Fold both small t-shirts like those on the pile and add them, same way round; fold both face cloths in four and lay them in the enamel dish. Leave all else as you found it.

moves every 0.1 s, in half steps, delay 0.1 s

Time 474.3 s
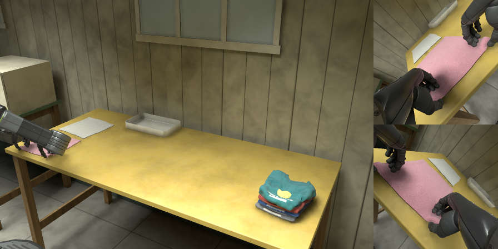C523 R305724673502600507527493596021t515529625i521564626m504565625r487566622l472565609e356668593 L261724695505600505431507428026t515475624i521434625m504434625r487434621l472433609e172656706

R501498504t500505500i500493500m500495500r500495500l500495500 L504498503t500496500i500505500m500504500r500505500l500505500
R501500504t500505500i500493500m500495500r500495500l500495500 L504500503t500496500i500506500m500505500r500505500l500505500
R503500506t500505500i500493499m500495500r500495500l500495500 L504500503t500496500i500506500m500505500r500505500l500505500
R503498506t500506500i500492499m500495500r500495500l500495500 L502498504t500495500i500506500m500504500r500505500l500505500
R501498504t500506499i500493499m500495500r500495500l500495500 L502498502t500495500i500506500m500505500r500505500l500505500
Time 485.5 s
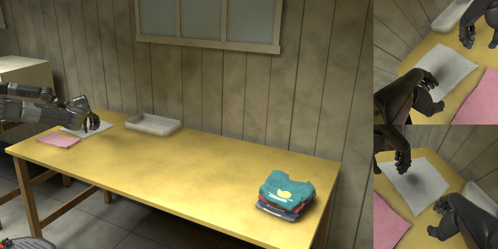C523 R349712726490599492526511596041t515519624i521575625m504575625r488575621l472576610e364655630 L308712750497599488427489432041t515481624i521426625m504426625r488426622l473424610e217642720

hold
hold
R493498493500496500500t500499500i500501500m500501500r500501500l500502500 L494498501500506500500t500501500i500499500m500498500r500498500l500498500
R486496486500492498500t500497500i500503500m500503500r500503500l500504500 L488496502502510498500t500503500i500497500m500497500r500497500l500497500
R479494478502488498500 L482494500501512496500
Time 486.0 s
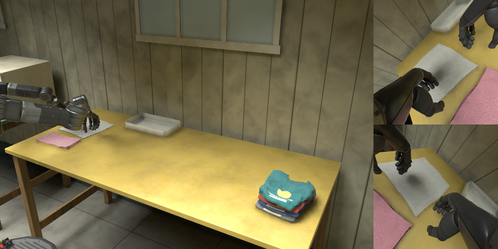C523 R347711725491599492524510596042t515519624i521575625m504575625r488576621l472577610e365655629 L307712750497599488425490434042t515481624i521425625m504425625r488425622l473423610e215642720

R477494479502488498500 L480494501501514496500
R475494477500486498500 L480496501501516496500
R475494477500486498500 L480496503503518496500
R471494478502486498500 L478496503501518496500
R469494478502484498500 L476496501501520496500
